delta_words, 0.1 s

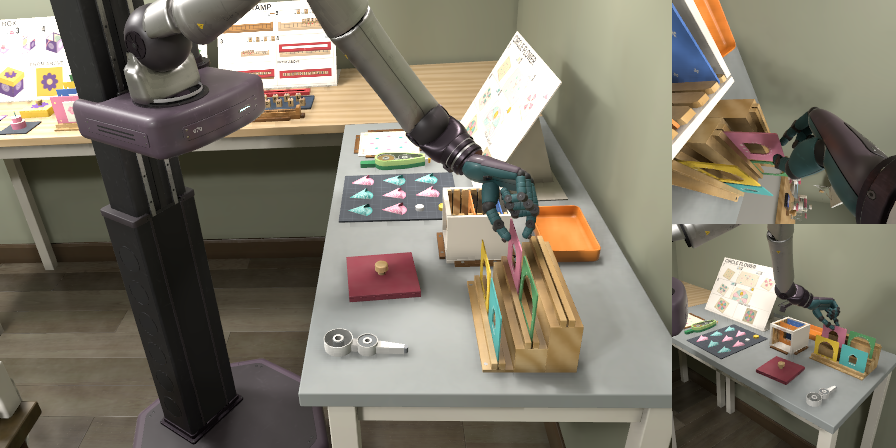R 248 531 845, 4 68 -73, 98 -17 -11, 7, tips 15 31 124, 15 63 125, 6 44 75, -10 40 66, -21 39 60. Base. Camera 669, -4 50 86, 100 8 0

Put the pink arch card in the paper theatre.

R down 1 tipaway 0 close 5t500504500i500495500m500500500r500500500l501500500 B500500500
